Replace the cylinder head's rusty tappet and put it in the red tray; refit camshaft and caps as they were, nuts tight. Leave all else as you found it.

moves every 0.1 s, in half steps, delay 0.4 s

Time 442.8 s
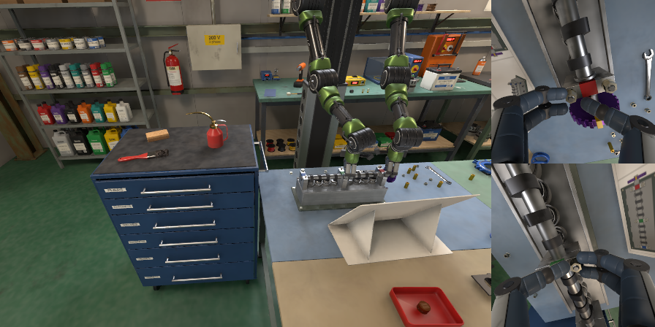C533 R610660468501600500481500402008t500488627i512512629m488515630e584569527 L658660470500600500533500594016t500519629i512484630m488488628e668568531

R498500504499530502500t500505498 L488500505500528500500
R498500504500550500500t500505498i500498500m500489496 L490500506500548500500
R498500504500564500500 L490498506502564501500
R498500504500570500500t500506497m500489495 L492498507500568500500
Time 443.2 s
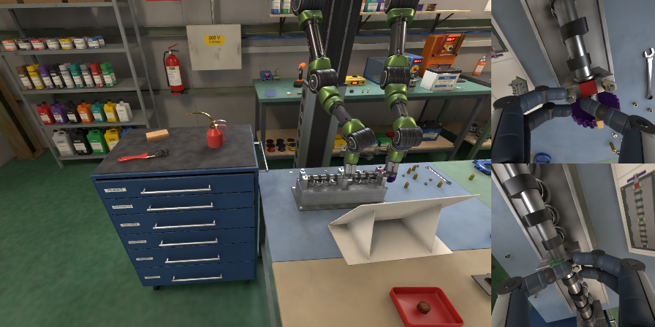C533 R610660468501600501479501402004t500490626i512508627m488515630e584569527 L658660470499600500535500594013t500518629i512484630m488492627e668568531

R499500502500572500500t500506497i500497499m500490496 L493498505500570500500t500491495i500509496m500501500
R499500502500572500500t500507497 L495498504498570499500
R497500501500570500500 L498498504501570498500i500508497m500502500
R497500501498570499500i500497499 L499498502500570500500t500492497i500508497m500502500
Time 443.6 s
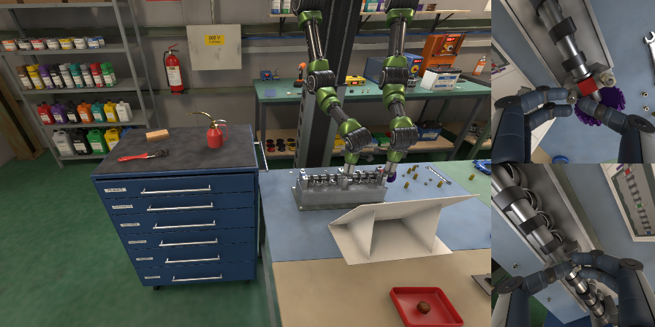C533 R610660468500600501457500410002t500491626i512507627m488514630e582571530 L657660470499600500556501583010t500515628i512485630m488493627e666569533

R496500503498572499500 L499498502500570500500i500509497
R496500503498572499500 L501500503498570499500i500509496m500502499
R496502503500572500500 L501500503499570497500i500510495m500503499
R496502503500570500500 L500500504499570497500t500494497i500511495
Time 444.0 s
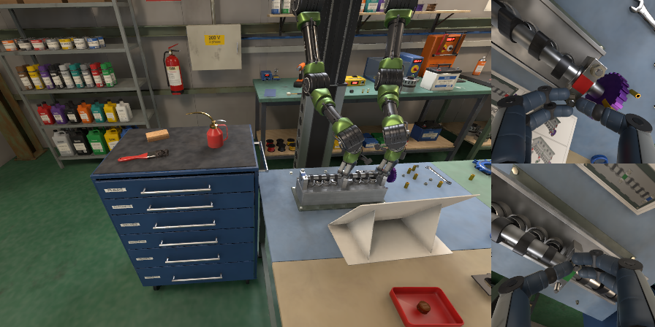C533 R610660468500600501424500435002t500491627i512507628m488513631e579575536 L656660470499600500585501553005t500512626i512487630m488493627e665572538

R496502503500572500500 L500502504499570497500i500512494
R496502503498568499500t500506497m500492496 L500502504498564499500t500495498i500509496
Rt500502499i500499500m500497499 L500502504498542499500t500499499i500503498m500499500
R495500504498518499500t500499500i500501500m500501500 L500500504498518499500t500501500i500499500m500498501
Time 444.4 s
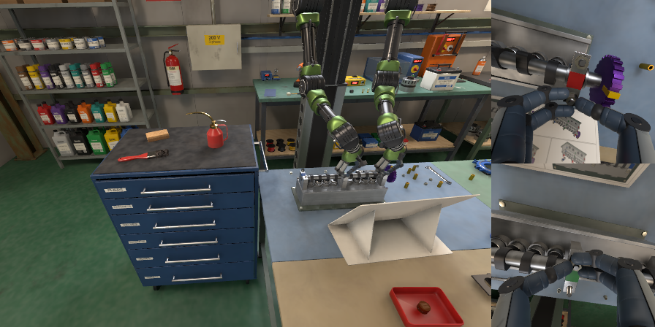C533 R610660468500600500404500471001t500491627i512506628m488513631e576579544 L656660470498600500599501515003t500511627i512486631m488495627e666576545

Rt500498500i500503501m500502500 L500500504500502500500t500503500i500497500m500496501
R497498505t500497500i500505501m500504500 L499498506t500504500i500496500m500494501
R497492505t500496500i500506501m500505500 L499492506t500504500i500496500
R497486505t500494501i500510502 L499484506t500502500m500495501
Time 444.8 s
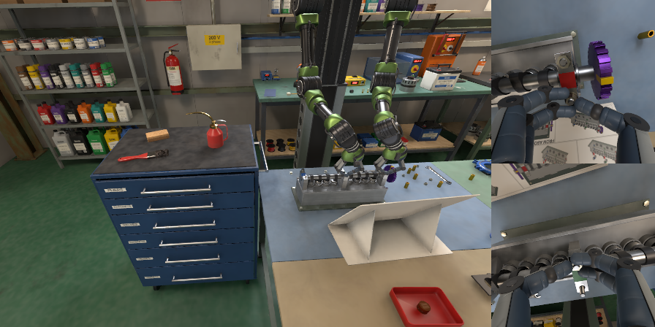C533 R610660467500600500400500508001t500491627i512505628m488513631e575581551 L656660469499600500597501478001t500510627i512486631m488497626e667579552

R499480506i500511502m500501499 L500478504i500499500m500497501
R500480504t500497501i500509502 L501478503t500501501i500501500m500494502
R502484501t500499501i500503501 Lm500494503
Rt500499501 Lt500502502m500494503
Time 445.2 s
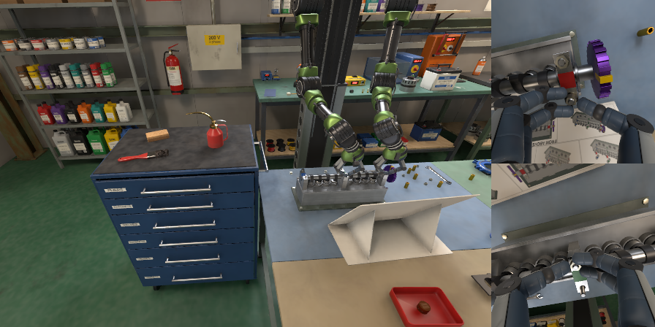C533 R610659467500600500400500509008t500487627i512508628m488516631e575582551 L656660470499600500597501477009t500514627i512483631m488493626e667579552

Lt500502502m500496502
Ri500499500 L500498500m500497501
Lm500498501
hold
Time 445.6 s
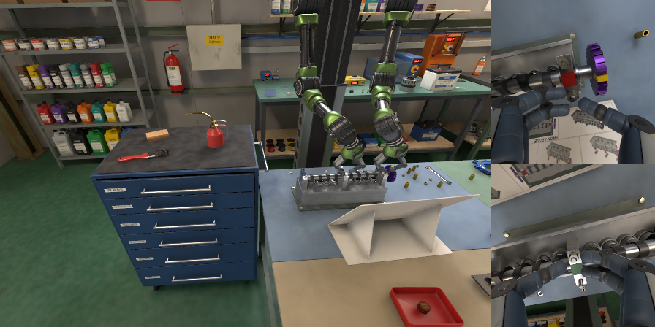C533 R610656468500600500400500509018t500483629i512519630m488517631e575582552 L656656470499600500597501477013t500515627i512483631m488488628e668580553

hold
L501498503t500501500
L501498503
hold
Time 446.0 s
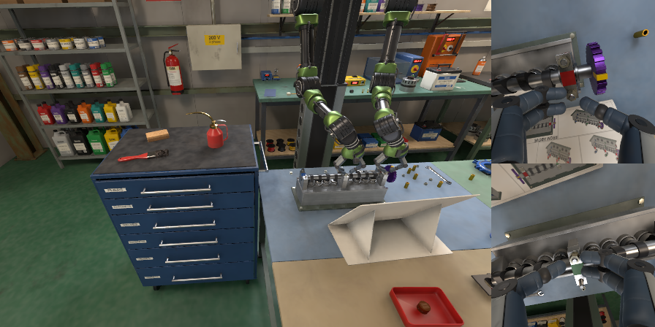C533 R610656468500600500400500509018t500482629i512517630m488517631e575582552 L656656470499600500597501477017t500517629i512483631m488484630e668580553

L501498503
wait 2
R499486502500510500500 L501484503500508500500
R496474507500520500500t500498500i500502500m500502500 L496472507500518500500t500502500i500498500m500498500
R477466526500538500500 L479466527498534499500
R453468554500552500500 L457470554498546499500m500498500
R430480580500560500500 L436480581498552499500
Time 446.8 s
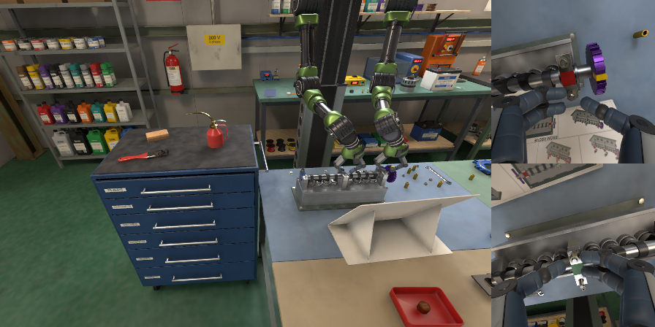C533 R610656468500600500400500509018t500482629i512517630m488517631e575582552 L656656470499600500597501477018t500518629i512483631m488483630e668580553

R418490594500560500500 L424490595500552500500
R413498599500558500500 L417498600500552500500
R413502599500558500500 L417502599500552500500
R414508597499558502500 L418508597500552500500
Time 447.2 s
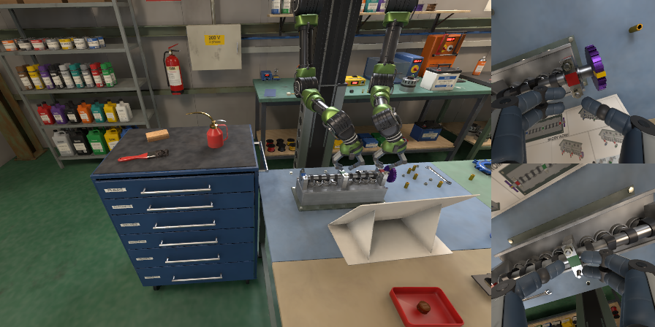C533 R607652471500600501404500528021t500480629i512519630m488519631e573584560 L653652473499600500592501461021t500520629i512482631m488482631e669582560

R415516595499556502500 L419514595502550501500
R419532592501552503500 L423532593501548503500
R424552586501548503500 L428552588501542503500
R433574578501542503500 L438578578501536503500
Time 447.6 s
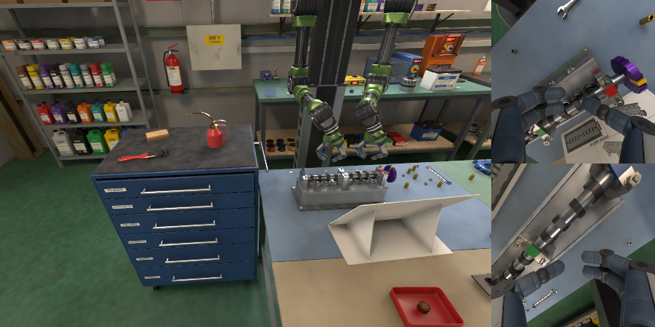C533 R592650487501600500420501560022t500480629i512519630m488519631e569586583 L640650490500600500575500434022t500520629i512481631m488481631e672585574

R443592569499536502500 L445592568502530501500
R449602561499532502500 L452604560502528501500
R451608558499530502500 L454606557499528502500
R451608558499530502500 L455608555499526502500
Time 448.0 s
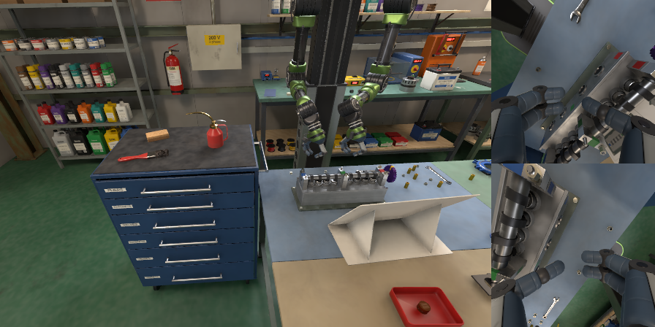C533 R578655503501600500443500582022t500480629i512519630m488519631e570584602 L626655506500600500553500415022t500520629i512481631m488481631e676586582

R454604557500528500500 L457602554499526502500
R462586550500524500500 L464586546501522503500
R471564537501518503500 L472564535501516503500
R484536521 L484536521
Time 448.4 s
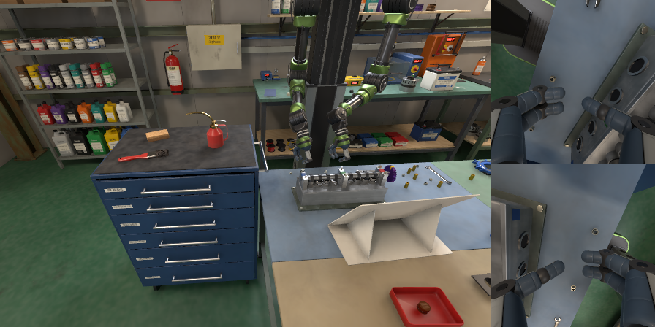C533 R568672514501600500461500592022t500480629i512519630m488519631e574582608 L617672517500600500537500407022t500520629i512481631m488481631e674586582

R493516510 L494516511500504500500
R499504502500502500500
hold
R502498501
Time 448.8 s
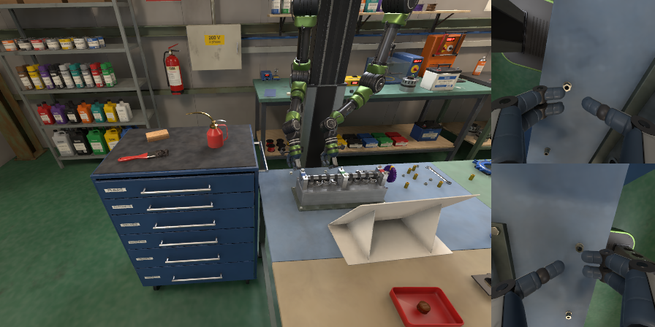C533 R561688523501600500476500597022t500480629i512519630m488519631e577582607 L610688525500600500524500403022t500520629i512481631m488481631e668585579

hold
hold
hold
hold
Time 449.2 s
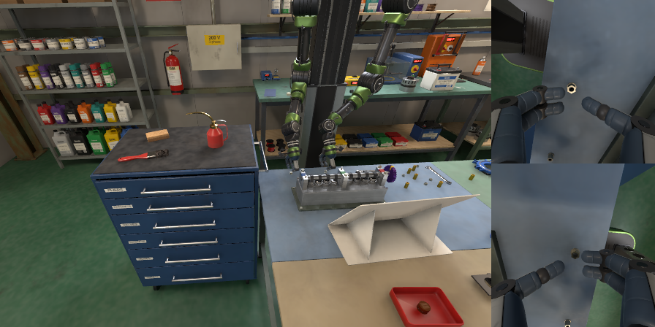C533 R560690524500600501478499597022t500480629i512519630m488519631e578582606 L609690526500600500523500403022t500520629i512481631m488481631e667585579

L503500499
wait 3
R499514502 L502514501
R500528504499500502500 L504528502
R500534504 L504534500
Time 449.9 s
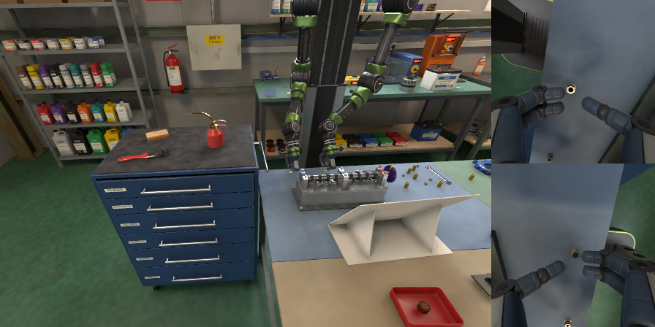C533 R560690524500600501478499597022t500480629i512519630m488519631e578582606 L609690526500600500523500403022t500520629i512481631m488481631e667585579

R500530504 L504530500
R499524502 L502524501
R500520500 L501520503
R500512500 L501514503
hold
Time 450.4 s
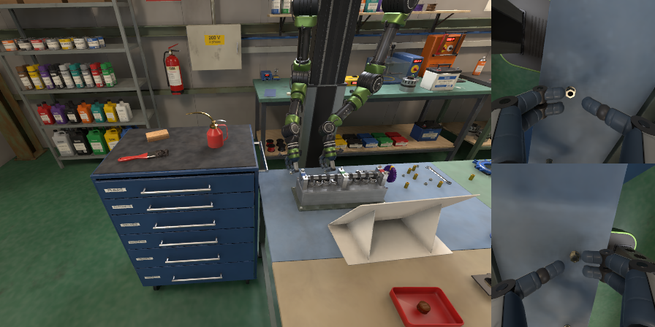C533 R560694524500600500478500597022t500480629i512519630m488519631e577583604 L610694526500600500523500403022t500520629i512481631m488481631e664585577

hold
Rt500504500i500496500m500496500 Lt500496501i500504500m500504500
Ri500495500m500495500 Li500505500m500505500
Rt500504500m500495500 Lt500496501i500505500m500505500
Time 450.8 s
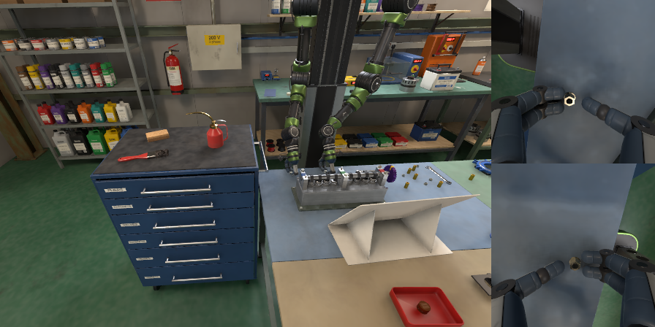C533 R560698524500600500478500597022t500480629i512519630m488519631e576584601 L610697526500600500523500403022t500520629i512481631m488481631e661584575

Rt500504501i500495500m500495500 Lt500495500i500505500m500505500
Rt500504501i500495500m500495500 Lt500495500i500505500m500505500
Rt500504501i500495500m500495500 Lt500495500i500505500m500505500
Rt500505500i500495500m500495500 Lt500495500i500505500m500505500
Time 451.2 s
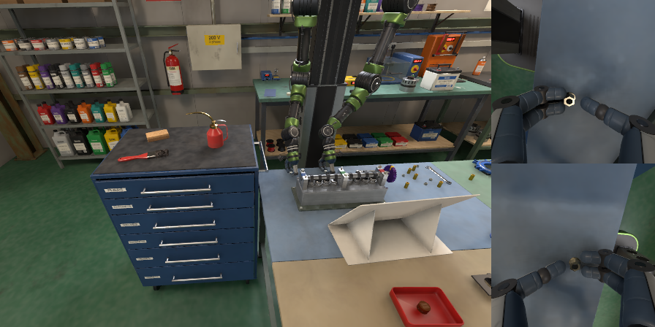C533 R560698524500600500478500597017t500483629i512517630m488517631e576584601 L610698526500600500523500403017t500517629i512484631m488484631e661584575

Rt500505500i500495500m500495500 Lt500501500i500501499m500501499
Rt500499500i500495500m500495500 Lt500499499i500502498m500502498
Rt500501499i500499499m500497499 Lt500497497i500503497m500503497
Rt500503498i500498498m500498498 Li500503498m500503498
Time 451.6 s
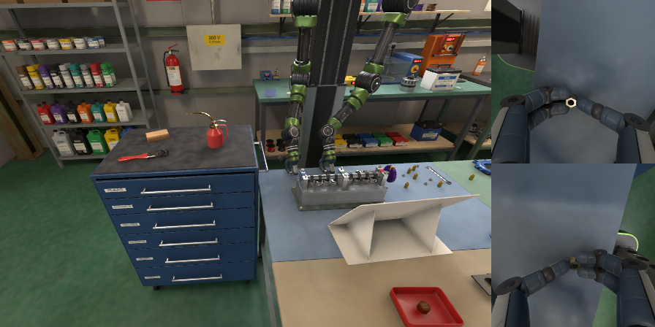C533 R560698524500600500478500597007t500487629i512511631m488511631e576583601 L610698526500600500523500403006t500512629i512489631m488489631e661584575

Rt500506497i500497498m500497498
R502502501m500497497
Ri500496498
hold
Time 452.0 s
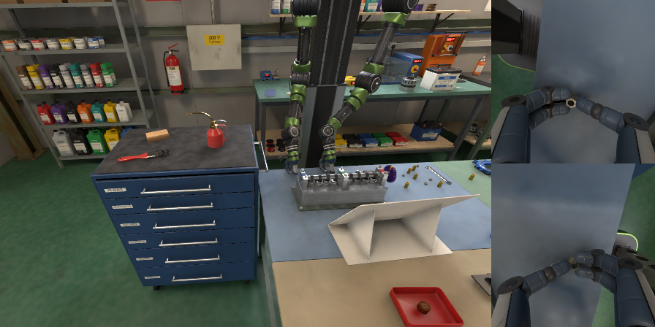C533 R560698524500600500478500597004t500487630i512509632m488509632e576583602 L610698526500600500523500403005t500511629i512490631m488490631e661584575

hold
R502492501 L500490500
R502480501 L500480500
R502458496498494499500 L500458496500498500500
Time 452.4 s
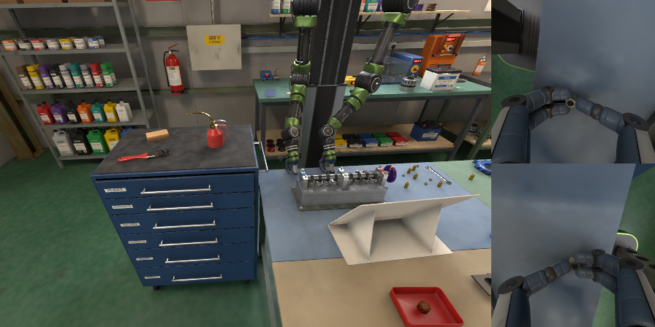C533 R560698524500600500478500597003t500489629i512510631m488509631e576583602 L610698526500600500523500403004t500511628i512490630m488490630e661584575

R502438488498484499500 L500440491500494500500t500498500m500503498
R503416472500462500500 L503418477500484500500
R504402459500444500500 L502404462500474500500
R502392449500430500500 L503394452500466500500
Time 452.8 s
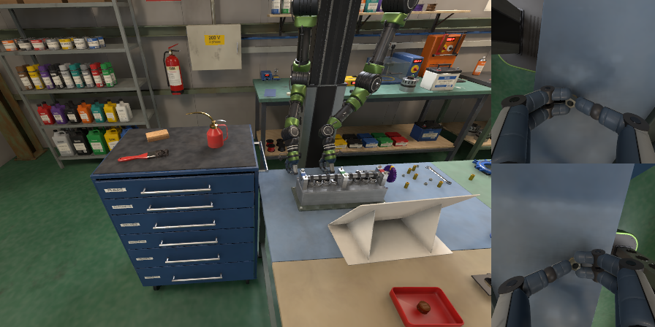C533 R560697524500600500478500597003t500490629i512510631m488510631e576583602 L610697526500600500523500403004t500511628i512490631m488490630e662584576

R503390445500426500500 L501392448500464500500
R503390443500424500500 L501392448500464500500
R503390443500422500500 L500392445500464500500
R505394437501420498500 L500396441501464498500
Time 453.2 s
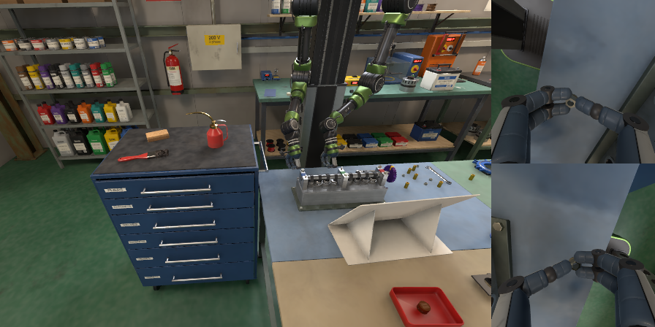C533 R560684521500600500460500592003t500490629i512510631m488510631e578582605 L610684522500600500530500405004t500511628i512490631m488490630e668585579

R505404428503418499500 L500404432501462498500
R507426411503416499500 L500424416501454498500
R508448396503414499500 L501448401500448500500
R510474385501414498500 L499474388500446500500
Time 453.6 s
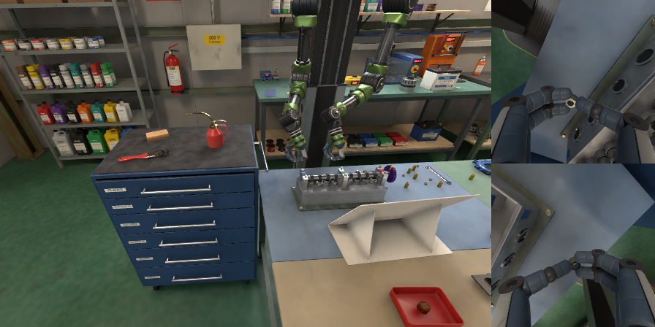C533 R561665511499600499424500565003t500490629i512510631m488510631e576584600 L610665513499600500550500413004t500511628i512490631m488490630e668585578

R509490378501418498500 L498492385500448500500
R509500378500420500500 L500500402501456498500
R509500382500424500500t500503499i500495496m500496498 L502500428499466497500
R511498404500436500500 L504498463
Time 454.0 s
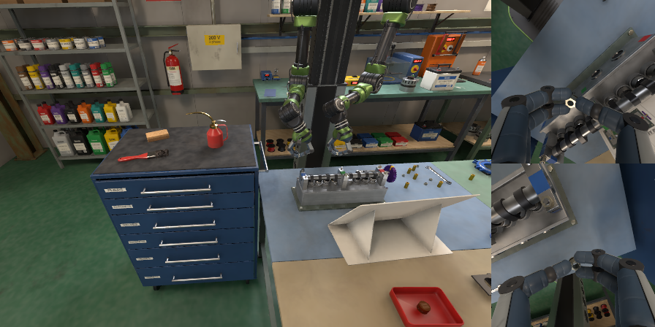C533 R561651497499600500402499521003t500490629i512510631m488510631e570586582 L610651499499600500571501429004t500511628i512490631m488490630e661583569

R510496430500452500500 L503496486498492499500
R506496463500472500500
R504496484
hold
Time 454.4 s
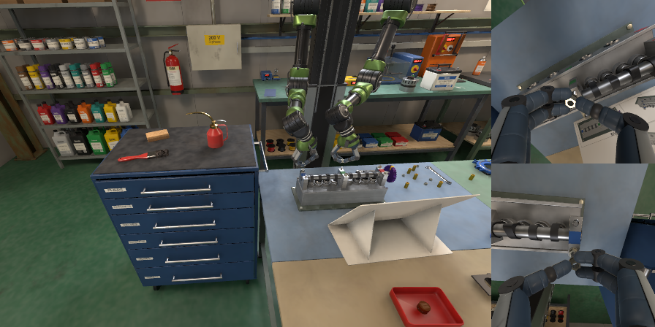C533 R562651475500600500404500473003t500490629i512510631m488510631e564583555 L609651481500600501587501452004t500511628i512490631m488490630e650576553

L501500503
hold
hold
hold
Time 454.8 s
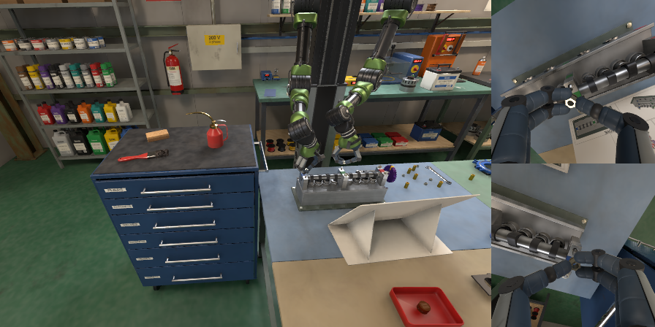C533 R563651466500600500412500452003t500490629i512510631m488510631e562578541 L609651479500600500589500455004t500511628i512490631m488490630e649574551

hold
hold
R503498504 L502498505
R503498504
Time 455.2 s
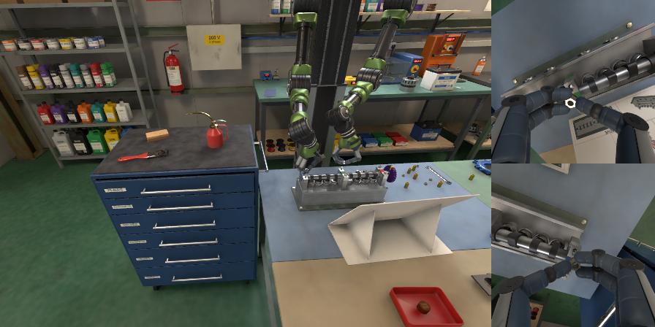C533 R563651465500600500412500452003t500490629i512510631m488510631e562577541 L609651479500600500589500455004t500511628i512490631m488490630e649574551

R503498504
hold
hold
R503506504494500506500t500504498i500496498 L503506504505500507500
R501520503487500516500 L503520504514500517500
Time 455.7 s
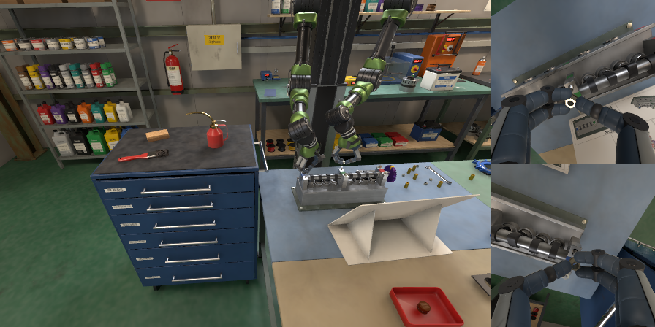C533 R563651465500600500412500452003t500490629i512510631m488510631e562577541 L609651479500600500589500455004t500511628i512490631m488490630e649574551

R500530504483500523500 L503530504518500521500
R501528503484500521500 L503530504515500519500
R501522503 L501524503509500512500
R501514503494500506500 L501516503505500507500
R501512503 L500512500
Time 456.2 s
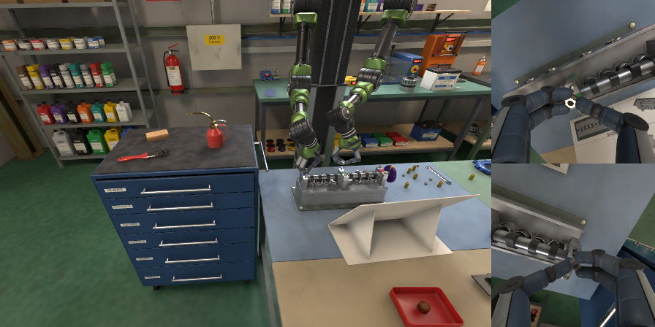C533 R563652465497600497412496452003t500490629i512510631m488510631e563578543 L609652480497600503589504455004t500511628i512490631m488490630e649574551

R501514503 L501514503
R501512503 L502512501
hold
L503502504
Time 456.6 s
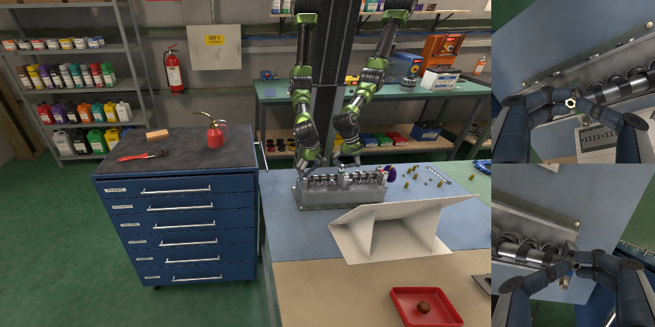C533 R563657465488599491413485453003t500490629i512510631m488510631e565580546 L609657480488599511588515455004t500511628i512490631m488490630e650573548

hold
hold
R501502503503506495500t500505498m500495498 L504500502496506495500t500496498i500504498m500504498
R501502503506516489500t500507496i500493496m500493496 L504500502490516490500t500493496i500506497m500506497
